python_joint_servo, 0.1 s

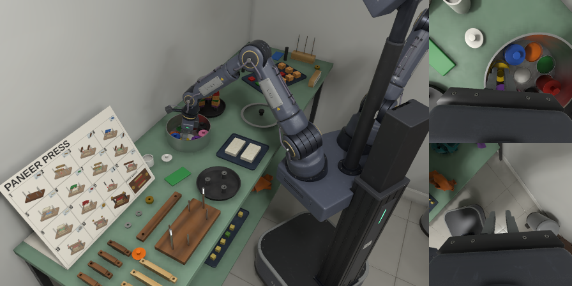R joints 75 7 12 111 0 38 -58, 245 -539 97, 21 -2 -98, -13 -99 0, 22. L joints -4 39 -46 92 8 36 23, 475 465 57, 11 18 -98, 86 -52 0, 14. Torso joints 525. Base. Camera -591 977 1067, 64 -40 -66, -52 -85 1
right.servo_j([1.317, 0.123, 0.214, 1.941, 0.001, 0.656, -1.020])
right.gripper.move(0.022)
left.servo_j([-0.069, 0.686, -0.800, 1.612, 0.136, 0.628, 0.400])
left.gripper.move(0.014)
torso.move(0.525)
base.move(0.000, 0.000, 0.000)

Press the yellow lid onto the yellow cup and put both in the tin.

right.servo_j([1.316, 0.123, 0.214, 1.941, 0.000, 0.656, -1.018])
left.servo_j([-0.066, 0.689, -0.799, 1.611, 0.137, 0.627, 0.400])
left.gripper.move(0.029)
